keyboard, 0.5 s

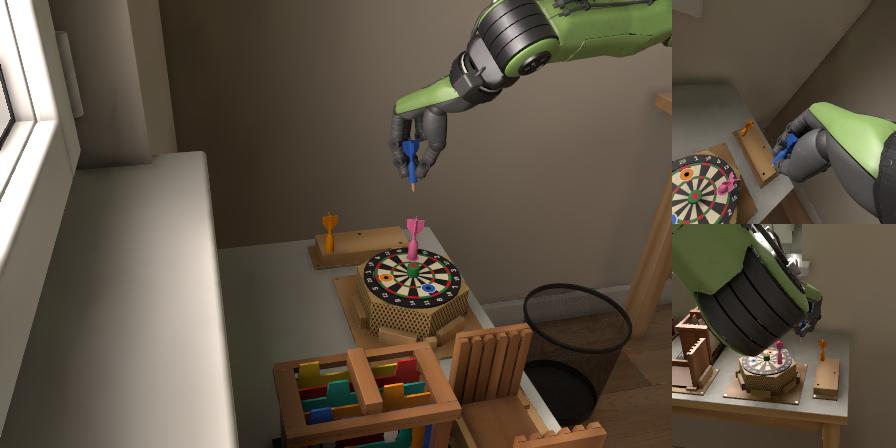R 115 374 741, -1 100 0, -71 0 71, 0, tips 14 41 123, 25 58 126, 6 50 123, -10 43 56. Base. Camera 1295, 1 53 85, 100 -2 0

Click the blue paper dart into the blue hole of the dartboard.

> d6 r1 s52 q19 middle 0 1 1
